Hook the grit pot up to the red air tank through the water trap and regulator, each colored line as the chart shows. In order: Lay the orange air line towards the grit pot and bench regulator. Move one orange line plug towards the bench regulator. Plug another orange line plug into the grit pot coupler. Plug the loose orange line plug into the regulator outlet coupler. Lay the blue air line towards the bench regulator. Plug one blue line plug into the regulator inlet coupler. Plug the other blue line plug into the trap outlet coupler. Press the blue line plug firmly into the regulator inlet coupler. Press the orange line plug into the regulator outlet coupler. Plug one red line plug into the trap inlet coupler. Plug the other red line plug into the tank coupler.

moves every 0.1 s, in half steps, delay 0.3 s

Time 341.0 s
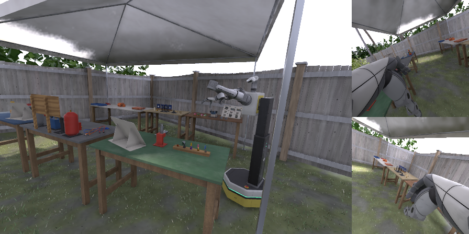C511 R677546832458587526479463590023t515531634i525571635m507571635r489543571e759495859 L606547760465587534591540491104t509510633i525388635m507387635r489387631e603483673

hold
B501500500
B503500501
B505500501
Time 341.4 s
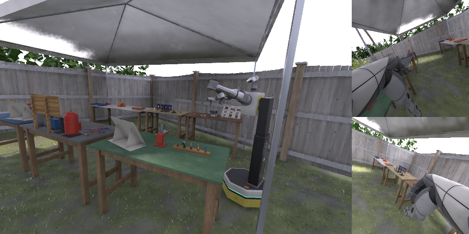C511 R677546832458587526479463590023t515531634i525571635m507571635r489543571e759495859 L606547760465587534591540491104t509510633i525388635m507387635r489387631e603483674

B507500501
B509501501
B511501502
B514500503
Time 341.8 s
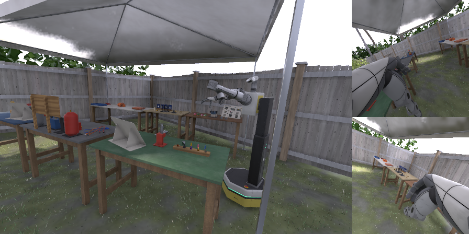C511 R676546833458587526479463590023t515531634i525571635m507571635r489543571e758495859 L605547761465587534591541491104t509510633i525388635m507387635r489387631e602483674

B516500503
B517501503
B519501503
B521501504
